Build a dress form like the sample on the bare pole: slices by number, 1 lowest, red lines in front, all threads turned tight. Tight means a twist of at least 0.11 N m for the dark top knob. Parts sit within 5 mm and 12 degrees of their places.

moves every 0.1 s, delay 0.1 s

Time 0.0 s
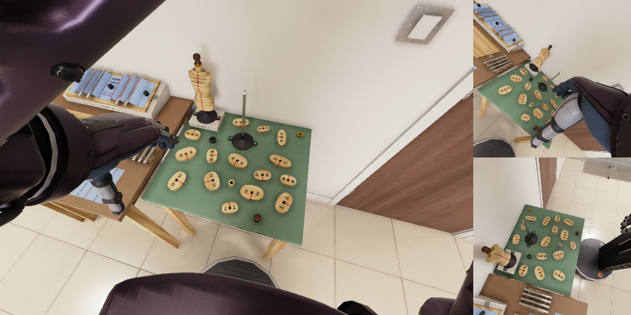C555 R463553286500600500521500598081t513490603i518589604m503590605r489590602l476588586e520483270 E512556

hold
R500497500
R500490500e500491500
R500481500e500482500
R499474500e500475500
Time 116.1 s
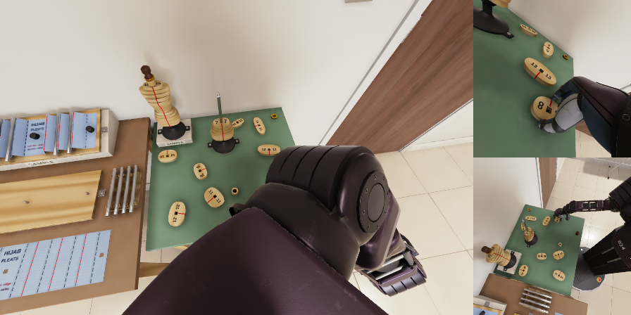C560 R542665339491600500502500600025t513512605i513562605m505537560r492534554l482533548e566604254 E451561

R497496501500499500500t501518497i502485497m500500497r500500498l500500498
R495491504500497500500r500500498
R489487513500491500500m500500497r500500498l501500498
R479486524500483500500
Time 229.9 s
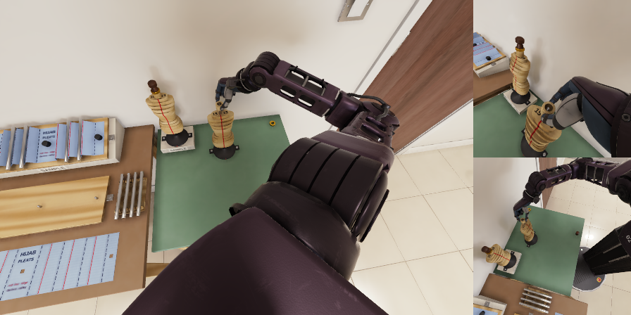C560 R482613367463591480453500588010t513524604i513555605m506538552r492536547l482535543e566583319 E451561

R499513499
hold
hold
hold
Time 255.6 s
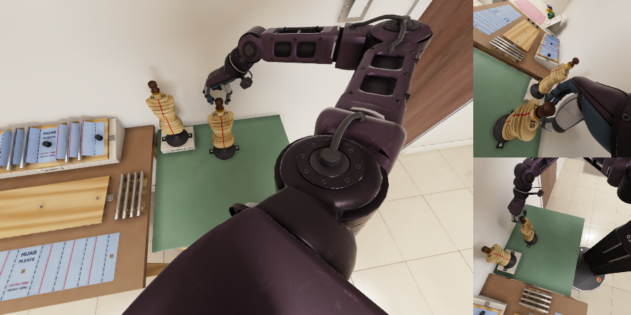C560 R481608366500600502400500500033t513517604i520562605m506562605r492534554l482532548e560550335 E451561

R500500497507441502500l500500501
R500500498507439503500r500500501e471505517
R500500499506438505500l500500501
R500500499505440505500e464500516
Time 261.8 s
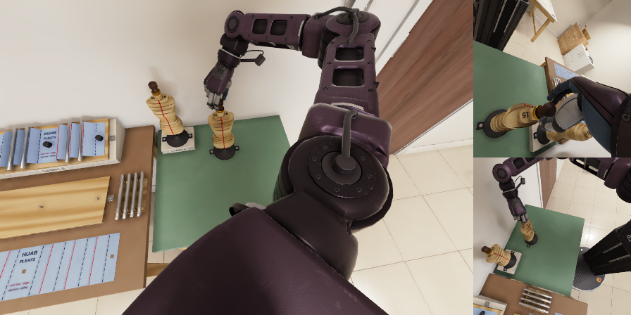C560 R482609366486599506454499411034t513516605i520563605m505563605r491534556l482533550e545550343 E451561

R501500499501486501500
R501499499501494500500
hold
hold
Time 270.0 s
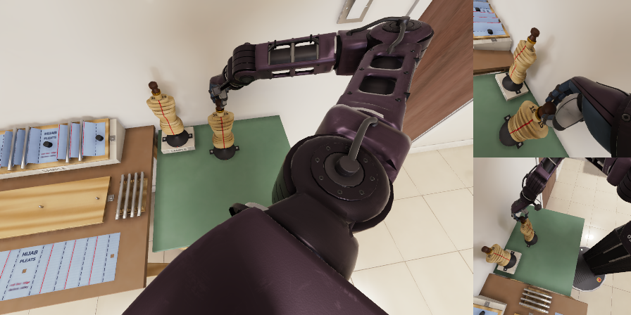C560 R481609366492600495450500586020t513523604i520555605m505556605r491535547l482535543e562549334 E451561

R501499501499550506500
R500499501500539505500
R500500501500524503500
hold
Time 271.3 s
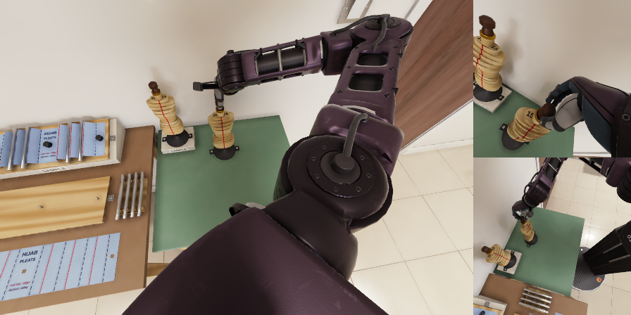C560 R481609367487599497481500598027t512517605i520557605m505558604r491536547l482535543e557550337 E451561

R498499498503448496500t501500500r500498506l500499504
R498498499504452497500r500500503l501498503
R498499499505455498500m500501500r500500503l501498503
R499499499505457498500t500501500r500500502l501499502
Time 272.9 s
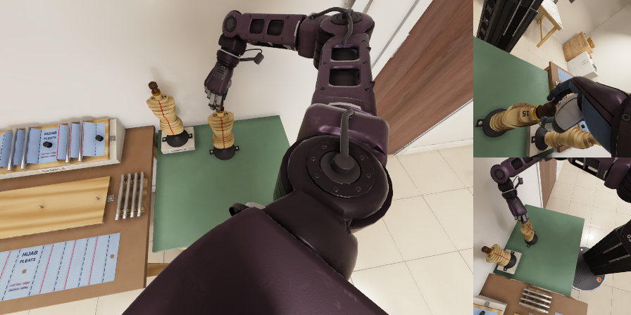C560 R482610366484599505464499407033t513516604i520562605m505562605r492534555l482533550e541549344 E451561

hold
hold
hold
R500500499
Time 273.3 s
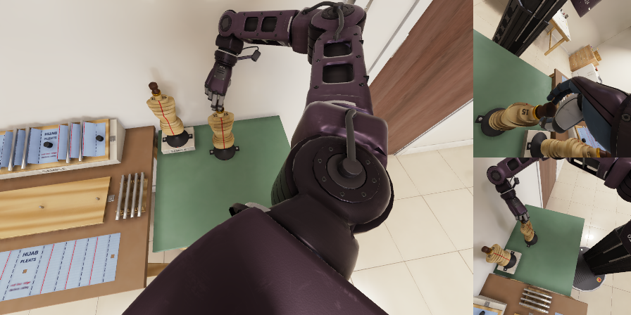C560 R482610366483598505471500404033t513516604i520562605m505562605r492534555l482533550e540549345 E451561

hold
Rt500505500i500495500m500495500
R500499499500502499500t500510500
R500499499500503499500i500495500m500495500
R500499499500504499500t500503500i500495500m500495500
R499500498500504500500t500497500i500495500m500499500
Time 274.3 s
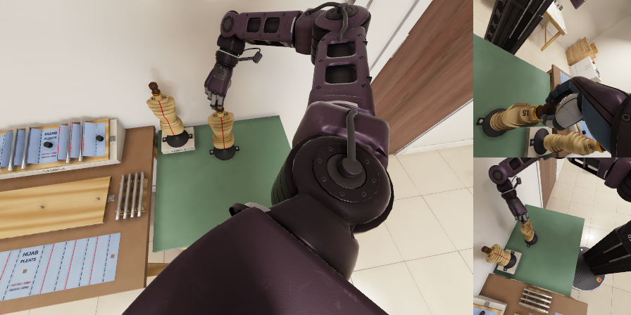C560 R482610366486599506458500409021t513523604i520556605m505557605r492534554l482533549e542549344 E451561

R498499498497543496500i499493498m500493498l501500498
R498499498496554496500t501514496r500500498l501500498
R498499499495558496500r500500498
R498499500494558497500r500500498l500500498
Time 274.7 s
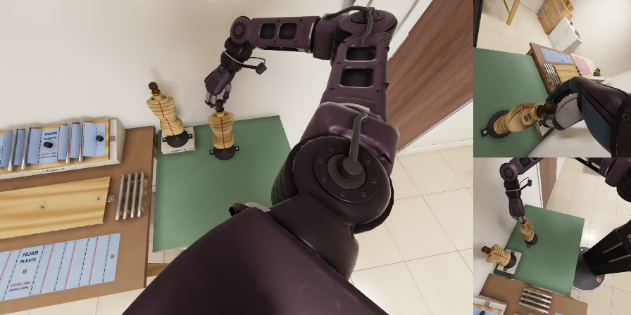C560 R481610366496600508412501452020t513524604i520556605m505557605r492534551l483533547e553549339 E451561

R498499500493556499500
R498499501494552500500r500500498l500500498
R498499501494548501500
R498499501495546502500
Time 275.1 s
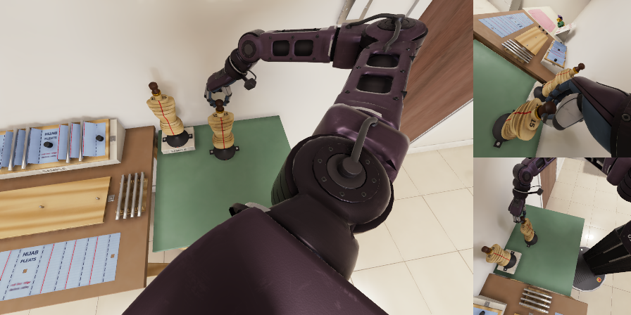C560 R481610366500600500402500518020t513524604i520556605m505557605r492534549l482533545e561549334 E451561

R499499501495546502500r500501498l500501499
R499500501495547503500
R500500502496548504500
R500499502497551505500
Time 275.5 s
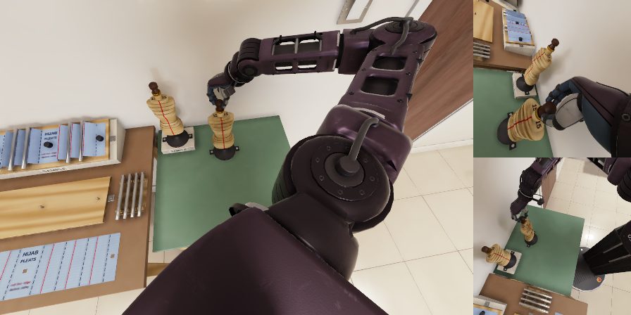C560 R481610366495600495429500571020t513523604i520556605m505557605r492535548l482534544e563549333 E451561

R500499502497555505500
R500499502498556506500
R501499501499550506500
R501500501500540505500
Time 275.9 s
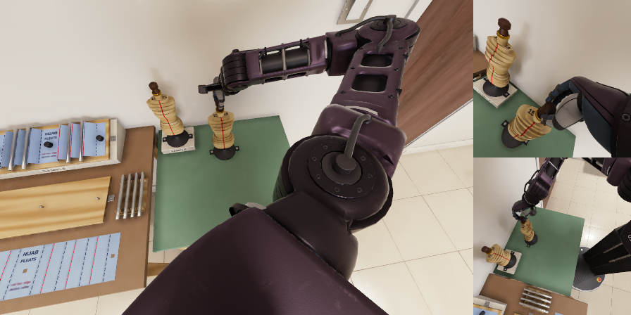C560 R481610367485599499491500600020t513522604i520555605m505556605r492535548l482534544e556550338 E451561

R500500501500524503500
hold
hold
hold
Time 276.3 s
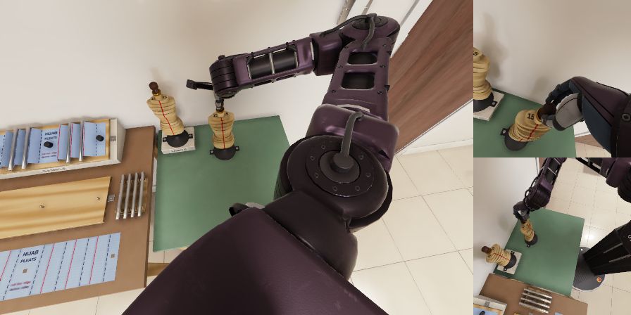C560 R481610367482598502512500599020t512522604i520554605m505555605r492535548l482534544e552551340 E451561

R500499501500499499500t501508498i499498499m500498499
R500499501500495499500t500501500i500499500m500499500
R500500501500485498500t500498500i500502500m500502500
R500500500500473496500t500497500i500505500m500505500
R500500500500460495500t500496499i500507500m500507500r500500502l500500501
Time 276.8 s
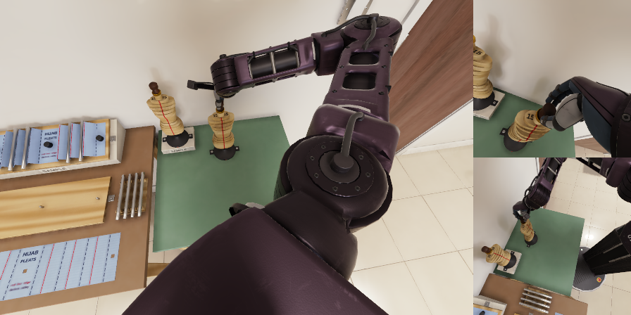C560 R481610367483599501504500600023t512519605i520554605m505556605r492535548l482534544e554551339 E451561

R499500499501450494500r500499503l500499503
R499500499502447494500t500498500
R498500498503448495500r500499505l500499505
R498499499504452497500t501501500i500501500
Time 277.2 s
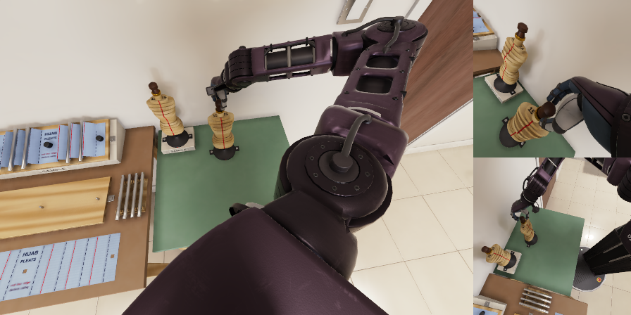C560 R481610367494600495441501581034t512515604i520561605m505562605r492534551l482533546e562550334 E451561

R499499499504455498500
R499499499505457498500r500500502
R499500498505457498500
R499500498505456499500
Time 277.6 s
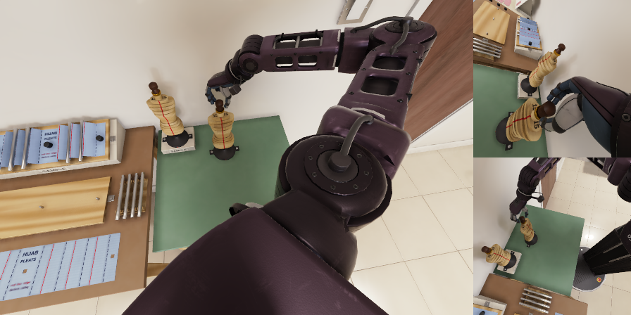C560 R481610366499600497409500541033t513517604i520562605m505562605r492533554l482533549e562549333 E451561

R500500498505454500500
R500500497506450501500
R500500497507446502500
R500499498506444503500e473502516
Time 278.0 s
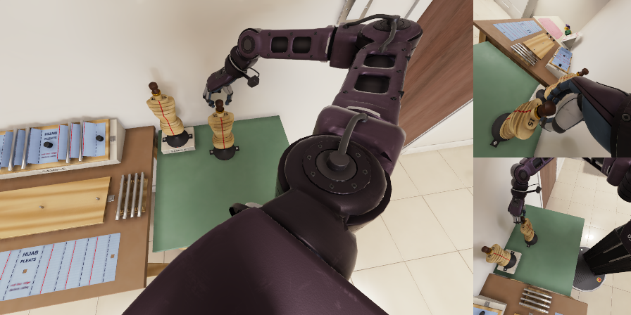C560 R481610366498600505403500474033t513517604i520562605m505562605r492533555l482533550e556550337 E451561

R501499498506444504500
R500499499505446505500
R501500499504451504500e469500513
R500500499502463503500e471494512
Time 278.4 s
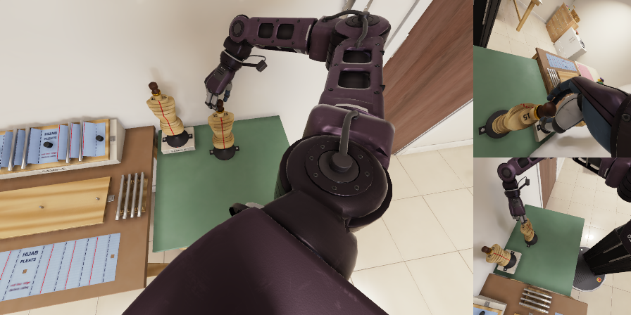C560 R482610366488599507444499417033t513517604i520562605m505562605r492533555l482533550e545551343 E451561

R500499500501476502500e480487508
R500499499501488501500
hold
hold
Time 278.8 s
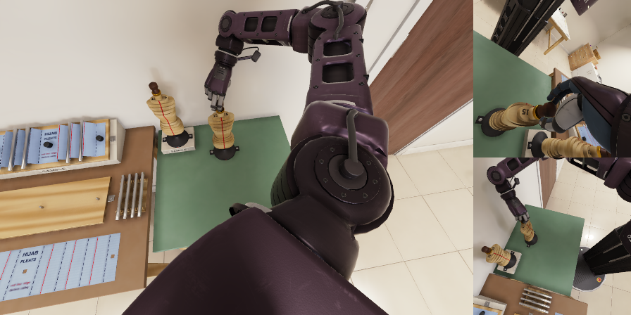C560 R482610366483598505471500404033t513517604i520562605m505562605r492533555l482533550e539548345 E451561

hold
R500500499
hold
Rt500505500i500496500m500495500
R500499499500502500500t500501500i500499500m500499500
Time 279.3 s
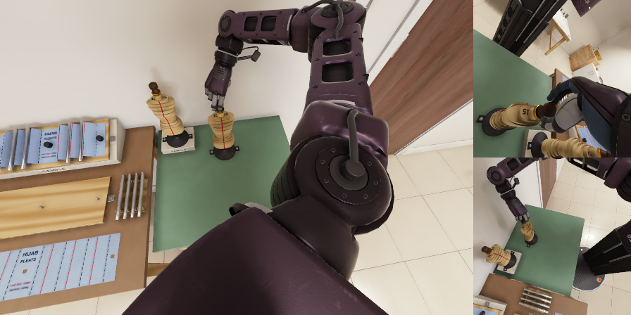C560 R482610366483598505471500404032t513517604i520561605m505562605r492533555l482533550e539548345 E451561

R500499499500503500500t500506499i500498500m500497499r500501499
R500499499500504500500t500503500i500497500m500496500r500501500
R500500498500504499500
R499500498500505499500t500502501i500497501r500500501
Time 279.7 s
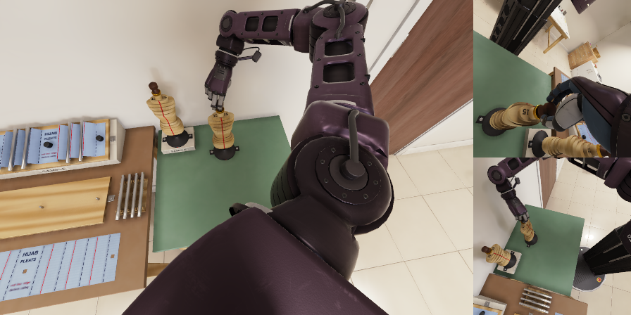C560 R482610366484599505467500406024t513521604i520559605m505558605r492534555l482533550e540548344 E451561

R499500499500507499500t500498500i500497500m500502500
R499499499499516499500t500498500i500496500
R499499499498528497500t500503499i500499499m500498499
R499499498497543496500t500509498i499496499m500494499r500500498l501500499
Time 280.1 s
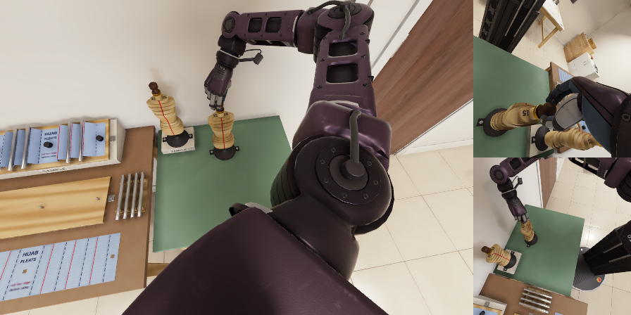C560 R482610366488599507448500414025t513520604i520556605m505559605r492534555l482533550e544548343 E451561

R498499499496553495500t501514497i499494498m500492498l501500498
R498499499495558496500r500500497
R498499500494558497500t502512497i499493498m500493497l501500498
R498499500494556499500t502512497m500492498r500500498l500500498
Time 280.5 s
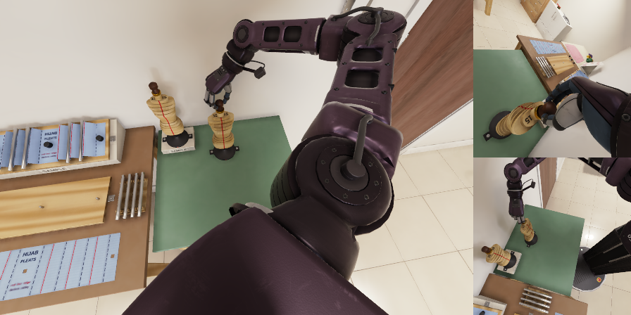C560 R481610366499600506405501469020t513524604i520556605m505557605r492534553l483533548e556549338 E451561

R498499501494552500500r500500498
R499499501495548501500r500500498l500500498
R499500501495546502500t501513496r500500498
R499500501495546502500
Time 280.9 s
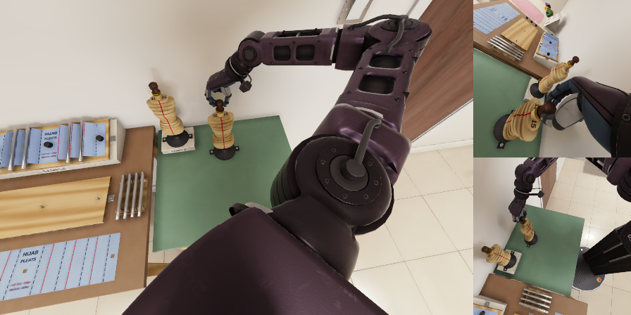C560 R481610366500600499405500533020t514523604i520556605m506556605r492534550l482533545e562549334 E451561

R500500501495546503500t500513496r499500498l500501498
R500500501496548504500
R500500501496551505500
R500500501497556506500r500501499l500501499
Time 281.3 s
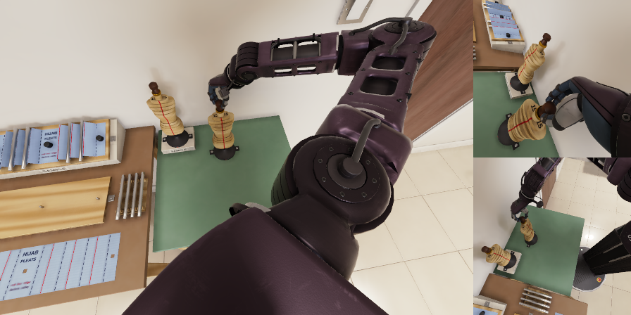C560 R481610366493600495442500581020t513523604i520556605m506556605r491534549l482534544e562550334 E451561

R500499501498557506500
R500499501499550506500
R500499501500539505500
R501499501500524503500t501515496i499495499m499495498r500501499l500501500
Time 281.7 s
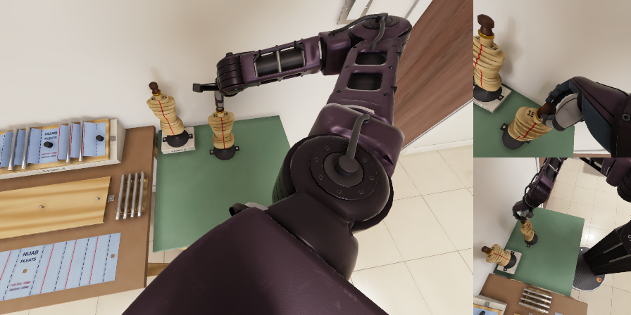C560 R481610367484599500497500600020t513522604i520554605m506555605r492535548l482534543e556550338 E451561

hold
hold
hold
R500500500500498500500t501508498i500498499m500498499
R500500501500495499500t500501500i500500499m501500500
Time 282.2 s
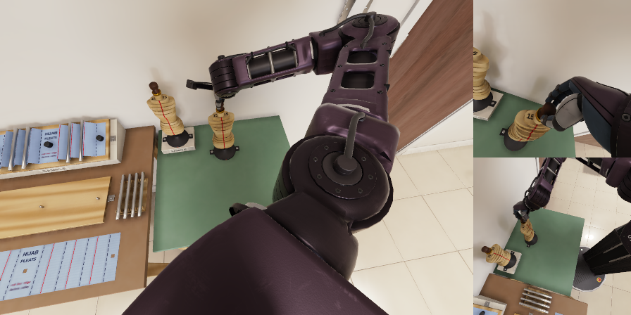C560 R481610367483598502512500599021t512521604i520554605m505555605r492536547l482535543e552550340 E451561

R500500501500485498500t500498500i500502500m500502500
R499500500499473497500t500496500i500504500m500505500
R499500499500460495500t499496500i500507501m500507501r500500501l500500501
R499500499501450494500r500497503l500498504
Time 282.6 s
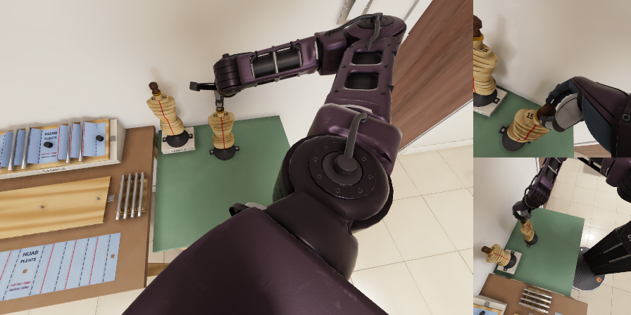C560 R481610367486599498488500599027t513517604i520557605m505558605r492536547l482535543e557550337 E451561

R499499499502447495500t500499500m500503500r500499505l500499503
R498499499503449496500i500502500r500499503l501498505
R498499499504453497500r500500502
R498499499504456497500r500500502
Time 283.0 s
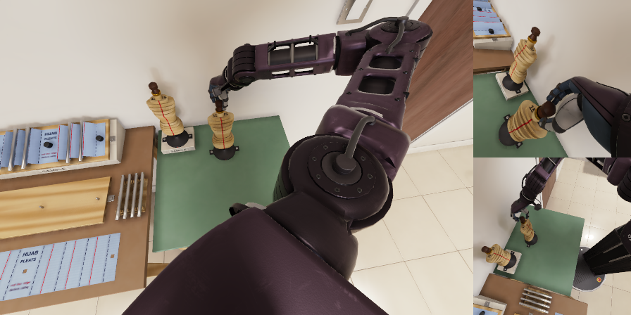C560 R481610367495600495429500571033t512516604i520562605m505562605r492534552l482533547e562549333 E451561

R499499498504458498500
R499500498505458499500r500500502l500500501
R499500498505457499500r500500502l500500501
R500500498506454499500
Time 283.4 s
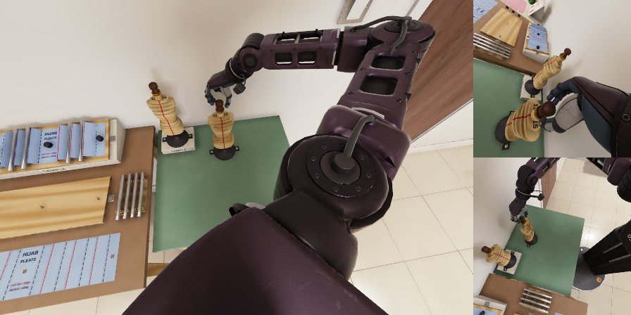C560 R481610367500600500403500524034t513516604i520562605m505562605r492534554l482533549e561549334 E451561

R500499497506450500500
R500499497506447502500r500500501
R500499497506444503500
R500500498506444504500e470500516
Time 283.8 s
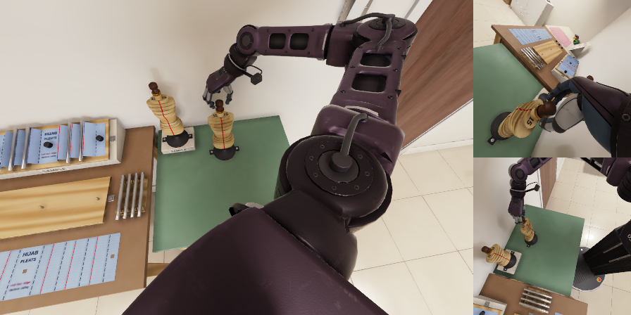C560 R482610366497600507408500460034t513516604i520562605m505562605r492534555l482533550e554551339 E451561

R500500499505445505500
R501499500504449505500
R501500499502461504500e473499511
R500500499501474502500e479490508
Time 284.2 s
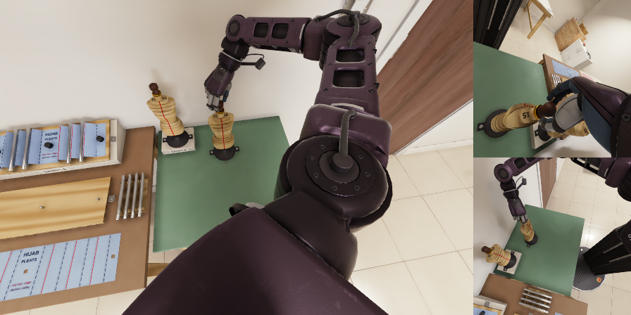C560 R482611366486599507455499410034t513516604i520562605m505562605r492534555l482533550e542551344 E451561

R500499499501487501500
hold
hold
hold
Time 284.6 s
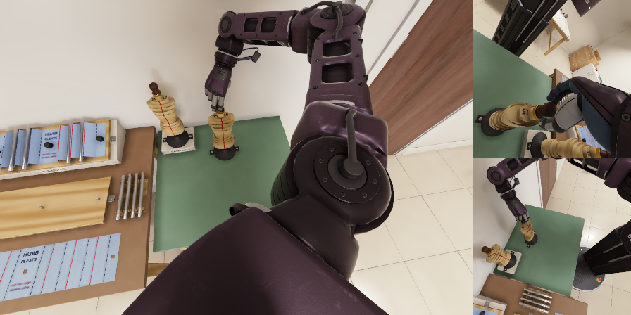C560 R482610366483598505471500404034t513516604i520562605m505562605r492534555l482533550e539549345 E451561

hold
R500500499500502500500t500511500i500490500m500490500
R500499499500503499500t500505500i499498500m500498500
R500499499500504499500i499497500m500497500
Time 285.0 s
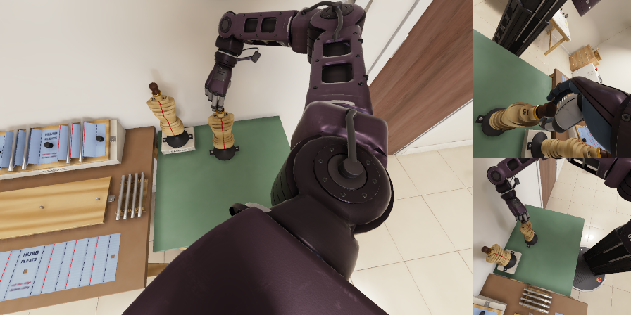C560 R482611366483598505470500405025t513520605i521558605m505558605r492534555l482533550e540549345 E451561

R500499499500505499500t500501500i499499500m500499500
R500500499500505500500t501507498i500495499m500495499r500500499l500500499
R499500498500507500500t501513497i500493499m500493498r500500497l500500498
R499500498500516498500t501510498m500494498l501500498
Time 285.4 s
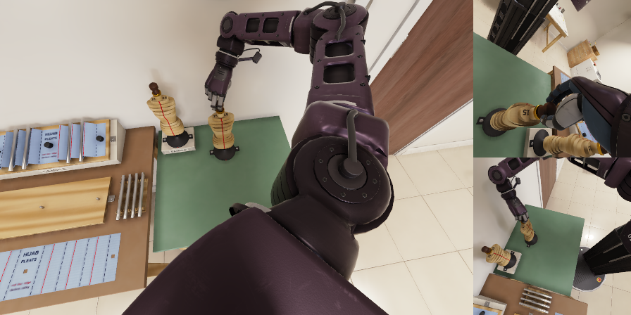C560 R482611366484599506464500407022t513522604i520556605m505558605r492534555l482533549e541549344 E451561

R499499498499528497500m500494498l501500498
R498499499497543496500t501510498r500500498l501501498
R498500499496553496500t501510497r500500498
R498500500494558496500t501511497r500500498l500500498
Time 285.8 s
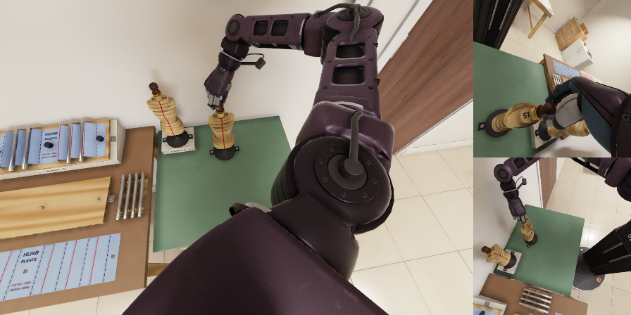C560 R482611366492599508429500429021t513523604i520555605m505557605r492534552l483533547e550549341 E451561

R498499500494559497500i499494498m500494498r500500498l500500498
R498499501494555499500t502513497i498493498m500493498r500500498
R498499501494552500500t502513496r500500498l500500498
R499500501494548501500r500501498l500501498
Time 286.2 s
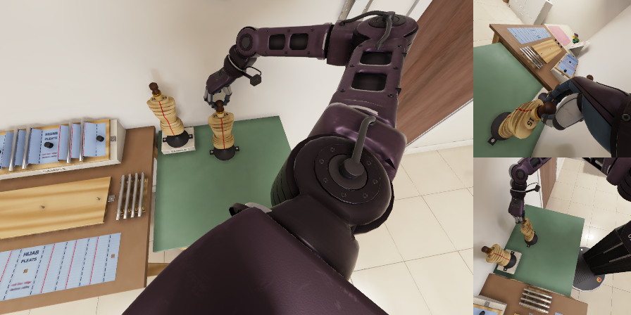C560 R481611366500600504400500495020t513523604i520556605m505557605r492534550l482534545e560549335 E451561

R499500501494546502500
R499500501495545502500t500513496
R500499501495546503500
R500500502496549503500r499501499l500501500
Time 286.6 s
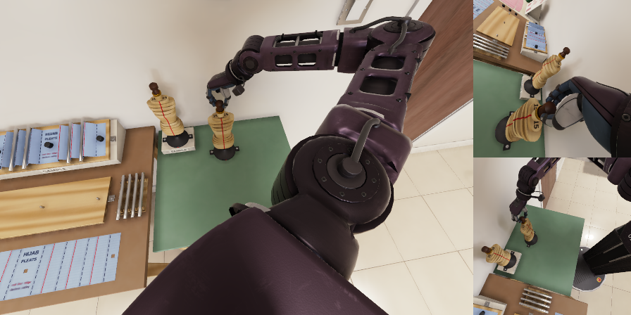C560 R481611366498600496415500552020t514523604i520556605m505556605r492534548l482534543e563550333 E451561

R500500502496551504500
R500500501497555506500
R501499501498557507500
R501499501500551506500
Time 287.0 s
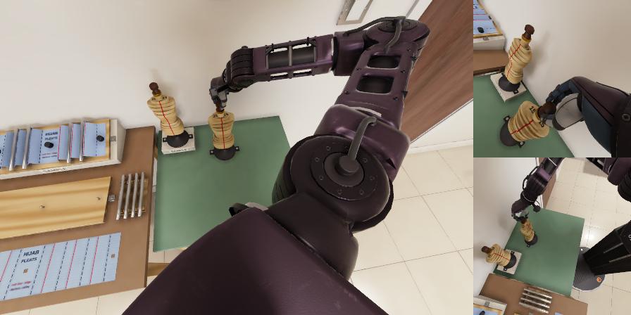C560 R481611367489599496466500594020t513523604i520555605m505556605r491535547l482535543e558550336 E451561

R501499501500540505500
R500499501500524503500
hold
hold
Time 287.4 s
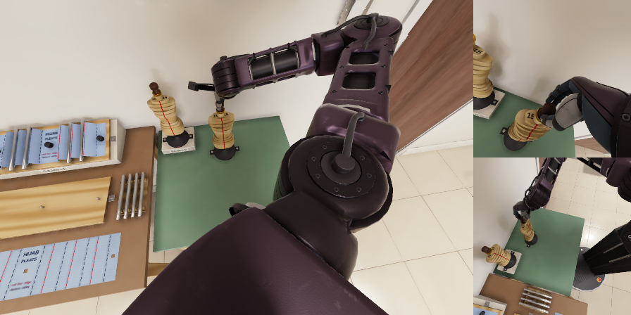C560 R481611367482598502512500599021t513521604i519554605m505555605r491535547l482535543e553551340 E451561

hold
R500500501500498499500t501508498i500498499m500498499
R500500501500495499500t500501500i500499500m500500501
R500500501500485498500t500498500i500502500m500502500
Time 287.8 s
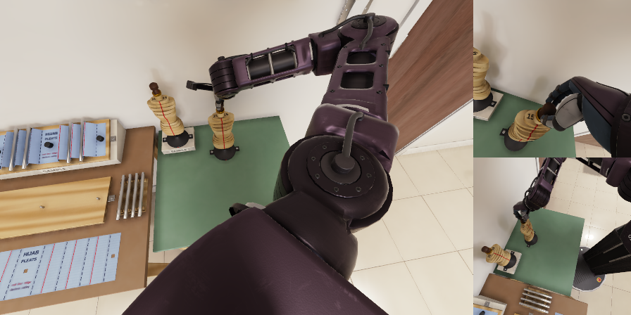C560 R481611367483599502511500599021t512520604i519554605m505555605r491535547l482535543e553551340 E451561

R500500500499473497500t500497500i500505500m500505500
R499500499500459495500t500496500i500507500m500507500r500500501l500500501
R499500499501450494500i500506500r500498503l500498504
R498499498502447495500t500499500r500499505l500499503
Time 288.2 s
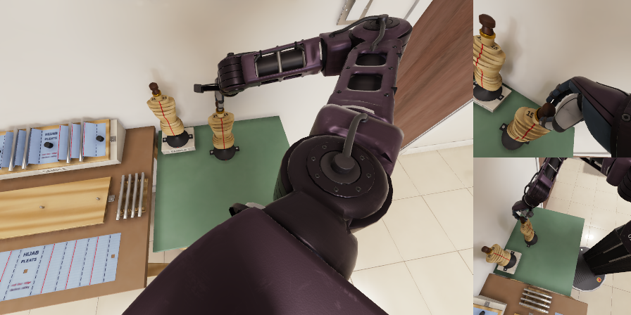C560 R481611367488599497473500596031t513516605i520559605m505560605r491535548l482535544e559550335 E451561

R498499498503449496500i500502500l501498504
R498499499504453497500t500501500r500500502l501499503
R499499499505455497500r500500502
R499499499505458498500
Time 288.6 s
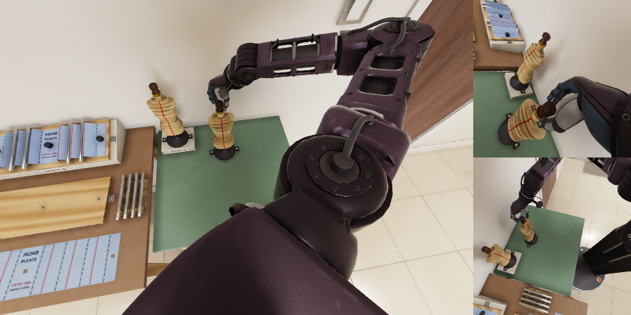C560 R481611367497600496420500560034t513516605i520562605m505562605r491534552l482533548e562549333 E451561

R499500498505458498500r500500502l500500502
R499500498505457499500r500500502
R499500498505454500500
R500499498505451501500r500500501
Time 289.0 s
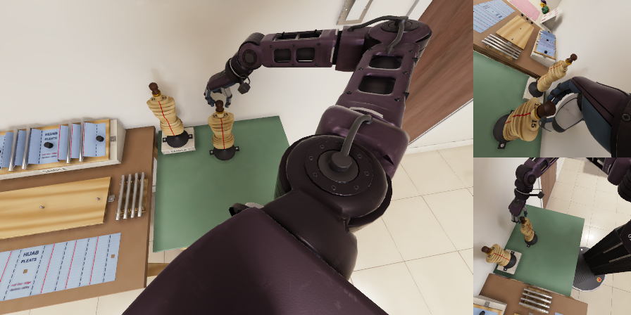C560 R481611367500600502400500509033t513516605i520562605m505562605r491534555l482533550e560550335 E451561

R500499497506447501500
R500499497506444503500e474501515
R500500498506444504500
R500499499505446505500
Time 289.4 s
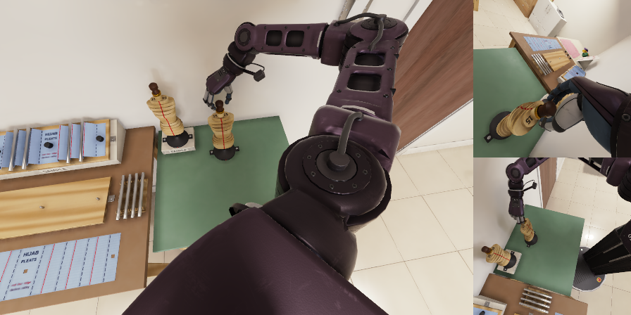C560 R482611366494600507418500443033t513516605i520562605m505562605r491534555l482533550e551551340 E451561

R501500499504449505500
R501500499503461504500
R501500499502473502500e480492508
R500500499501487501500e487485506
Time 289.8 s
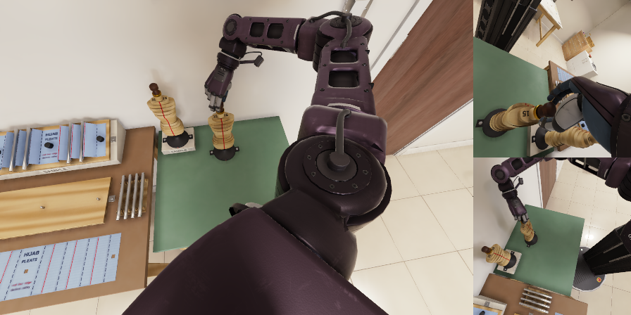C560 R482611366484599506464499407033t513516605i520562605m505562605r491534555l482533550e541552344 E451561

R500498500
hold
hold
hold
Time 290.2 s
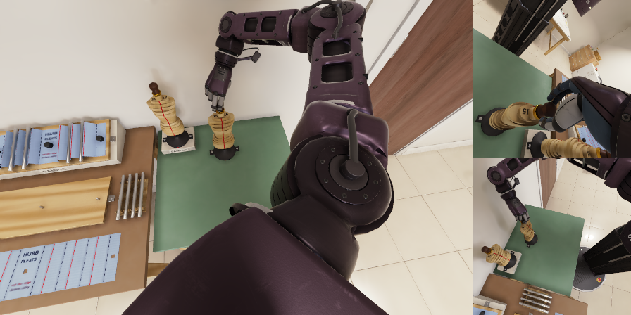C560 R482611366483598505471500404033t513516605i520562605m505562605r491534555l482533550e539548345 E451561

hold
R500500498500501499500t500506500i500495500m500495500
R500500498500503499500i500490500
R500499499500504499500m500495500
R499499499500505500500t500505500i500496500m500495500
